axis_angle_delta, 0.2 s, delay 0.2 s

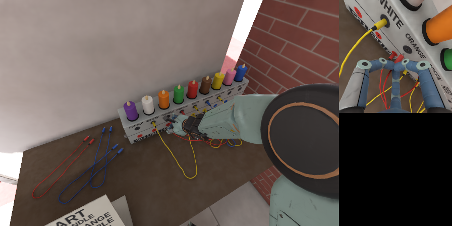R 394 438 127, 28 62 -73, 95 -26 15, 0, tips 0 -10 134, 4 2 131, -8 5 135. Base. Head 30 51. Camera 39 249 714, 54 32 -78, 51 -86 0

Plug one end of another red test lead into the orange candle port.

position: 0.7 1.2 0.0; rotation: -0.17 -0.10 -0.98 2.5; gripper: 0.3; thumb: 0.0 1.4 -1.1; index: -1.3 -0.7 -1.2; middle: 1.9 -1.2 -1.8
base: 0.0 0.0 0.0
